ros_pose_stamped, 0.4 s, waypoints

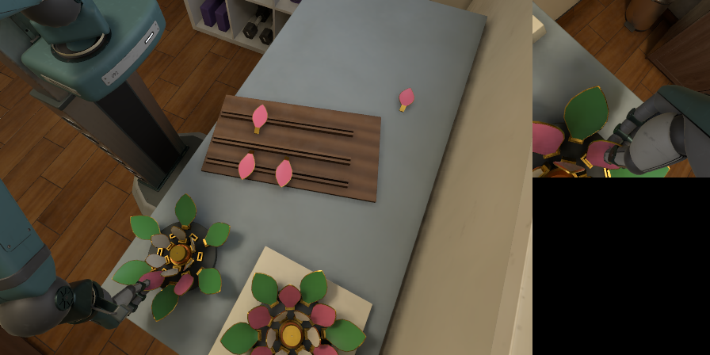R 438 -399 93, 2 60 -80, -3 -80 -60, 0, tips 15 40 125, 21 55 125, 4 54 125. Base. Camera 701 -266 710, -21 32 -92, 89 46 -4
pose: {position: {x: 0.4377, y: -0.3994, z: 0.0929}, orientation: {x: -0.948, y: 0.017, z: -0.005, w: 0.318}}
gripper: {position: 0.0000}
thumb: {thumb_x: 0.0153, thumb_y: 0.0403, thumb_z: 0.1246}
index: {index_x: 0.0206, index_y: 0.0549, index_z: 0.1249}
middle: {middle_x: 0.0043, middle_y: 0.0538, middle_z: 0.1253}
base: {forward: 0.0000, left: 0.0000, turn_left: 0.000}

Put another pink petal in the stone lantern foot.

pose: {position: {x: 0.4376, y: -0.3994, z: 0.0930}, orientation: {x: -0.948, y: 0.021, z: -0.007, w: 0.318}}
gripper: {position: 0.0126}
thumb: {thumb_x: 0.0152, thumb_y: 0.0309, thumb_z: 0.1241}
index: {index_x: 0.0206, index_y: 0.0633, index_z: 0.1251}
middle: {middle_x: 0.0042, middle_y: 0.0621, middle_z: 0.1255}
base: {forward: 0.0002, left: 0.0000, turn_left: 0.000}
